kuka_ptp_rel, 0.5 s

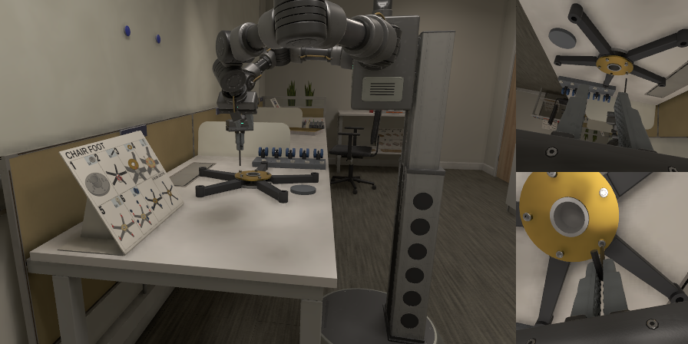R joints 98 10 -129 78 -54 15 -145, 588 -150 157, 0 0 -100, 81 58 0, 5. L joints 100 67 -107 116 -44 28 57, 450 267 306, 0 -71 -71, 100 0 0, 30. Torso joints 797. Base. Camera 142 1365 429, 23 -94 -24, -97 -24 0

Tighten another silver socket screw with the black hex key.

R: PTP_REL {A1 -1.92, A2 -0.21, A3 -0.71, A4 -0.94, A5 1.42, A6 -1.51, A7 -0.94}
R: GRIP(0.0)
L: PTP_REL {A1 -0.02, A2 0.01, A3 -0.01, A4 -0.06, A5 0.00, A6 0.04, A7 -0.07}
